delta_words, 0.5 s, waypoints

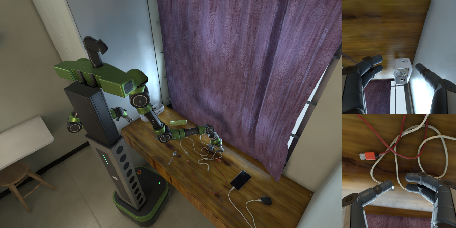R 248 1250 985, -1 100 1, -83 -1 55, 23, tips 0 -21 128, 12 20 130, -12 20 130. L -501 1138 1343, 31 89 35, -60 -11 79, 70, tips 0 44 144, 12 -43 145, -12 -43 145. Base. Camera 1279, -6 64 77, 100 9 0

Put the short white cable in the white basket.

R right 7 down 29 away 4 tipaway 1 cw 6 tipleft 1 close 1t500500501i500500501m500499501 L right 0 tipaway 0 open 1t500499500i500500500m500501500 B500500500
